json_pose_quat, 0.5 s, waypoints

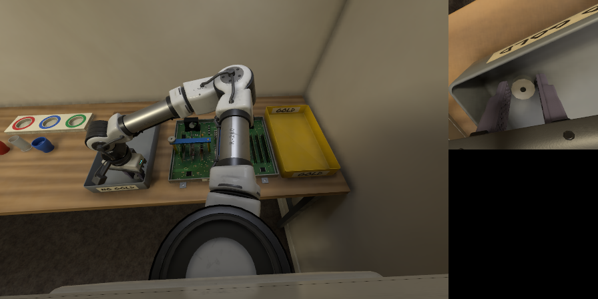R 544 302 840, 0 0 -100, 16 99 0, 32. Base. Head -2 54. Camera 243 -3 1410, 58 -2 -81, -4 -100 0
{"arm": {"position": [0.544, 0.302, 0.840], "rotation": [0.001, -0.081, -0.997, 0.000], "gripper": 0.032}, "base": [0.000, 0.000, 0.000], "head": [-0.039, 0.951]}

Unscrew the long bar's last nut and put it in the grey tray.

{"arm": {"position": [0.550, 0.293, 0.909], "rotation": [0.003, -0.184, -0.983, 0.000]}}
